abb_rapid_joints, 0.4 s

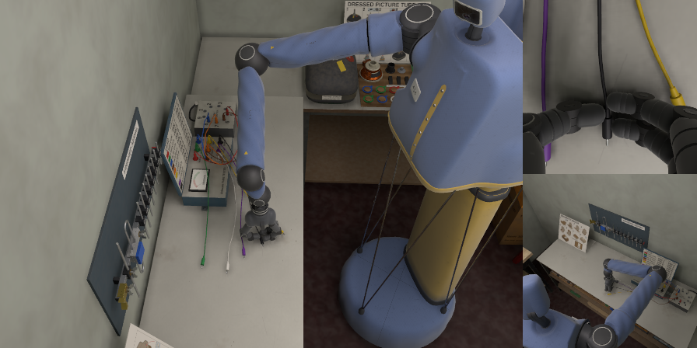R joints 76 21 -108 97 -68 -16 -12, 664 -21 801, -1 0 -100, -100 7 1, 3, tips 0 -16 158, 15 6 159, -15 13 159. Torso joints 860. Base. Camera 898 1048 2503, -14 -62 -77, -97 24 -2
MoveAbsJ [75.6,21.5,-108.1,96.7,-68.4,-16.0,-11.9], vmax, fine, tool0;
g_MoveTo 3.4;
Set_thumb [0.0,-16.5,157.7];
Set_index [15.2,5.8,159.4];
Set_middle [-15.2,13.0,159.3];
Set_torso [860.2];
Set_base [0.0,0.0,0.0];

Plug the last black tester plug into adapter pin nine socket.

MoveAbsJ [75.4,21.5,-108.1,96.5,-68.2,-16.0,-12.1], vmax, fine, tool0;
g_MoveTo 0.0;
Set_thumb [0.0,-1.4,149.5];
Set_index [15.2,-4.9,153.2];
Set_middle [-15.2,0.8,153.2];
